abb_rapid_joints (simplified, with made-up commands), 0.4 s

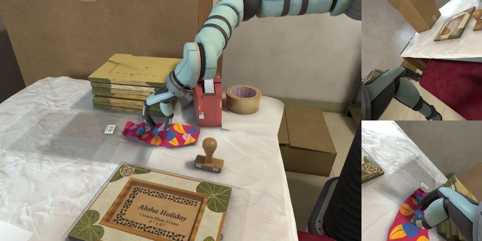R joints 62 80 -58 81 79 -93 127, 570 -551 39, 0 0 -100, 26 -96 0, 25, tips 13 20 105, 18 58 105, 3 58 105. L joints 89 22 -64 112 95 -139 148, 464 -60 126, 0 0 -100, -100 0 0, 81, tips 13 10 103, 18 -89 104, 3 -89 105. Torso joints 141. Camera 996 -151 418, -67 -52 -53, -61 80 -2
T_ROB_R: MoveAbsJ [61.9,80.5,-57.8,81.0,79.2,-93.5,126.8], v10, fine, tool0;
T_ROB_R: g_MoveTo 24.9;
T_ROB_R: Set_thumb [12.7,20.4,104.8];
T_ROB_R: Set_index [17.6,57.8,105.0];
T_ROB_R: Set_middle [3.5,57.9,105.3];
T_ROB_L: MoveAbsJ [89.3,22.4,-63.6,112.3,94.9,-139.5,147.9], v10, fine, tool0;
T_ROB_L: g_MoveTo 80.6;
T_ROB_L: Set_thumb [12.8,10.3,103.3];
T_ROB_L: Set_index [17.8,-89.0,104.3];
T_ROB_L: Set_middle [3.4,-89.5,105.3];
Set_torso [140.6];

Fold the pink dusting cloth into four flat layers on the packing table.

T_ROB_R: MoveAbsJ [56.6,84.4,-56.9,84.7,74.0,-80.8,115.2], v60, fine, tool0;
T_ROB_R: g_MoveTo 25.0;
T_ROB_R: Set_thumb [12.3,19.7,104.4];
T_ROB_R: Set_index [17.6,57.7,105.0];
T_ROB_R: Set_middle [3.5,58.0,105.3];
T_ROB_L: MoveAbsJ [89.3,22.4,-63.6,112.3,94.8,-139.4,147.8], v10, fine, tool0;
